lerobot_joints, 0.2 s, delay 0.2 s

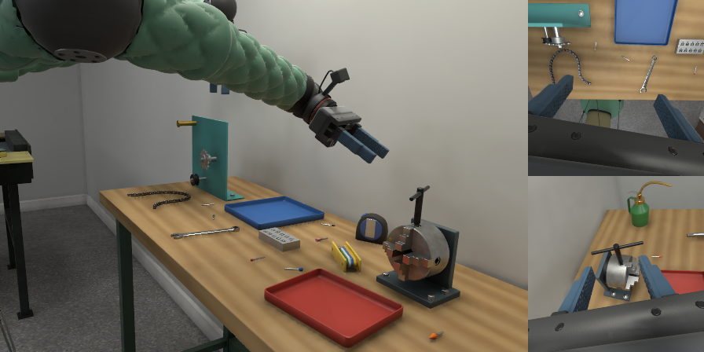R joints 103 53 -110 97 -142 91 -77, 920 -494 251, 49 -70 -51, -82 -57 0, 60. L joints 105 28 -89 98 -77 95 -109, 757 0 350, 0 0 -100, 0 -100 0, 110. Torso joints 685. Camera 440 -1156 377, 36 91 -22, 93 -36 3
{"right_j1.pos": 103.2, "right_j2.pos": 52.7, "right_j3.pos": -110.1, "right_j4.pos": 97.5, "right_j5.pos": -142.1, "right_j6.pos": 91.2, "right_j7.pos": -76.8, "right_grip.pos": 55, "left_j1.pos": 104.6, "left_j2.pos": 27.7, "left_j3.pos": -89.4, "left_j4.pos": 98.4, "left_j5.pos": -76.6, "left_j6.pos": 95.2, "left_j7.pos": -108.6, "left_grip.pos": 100, "t1.pos": 685.3}

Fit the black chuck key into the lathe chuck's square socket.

{"done": true}
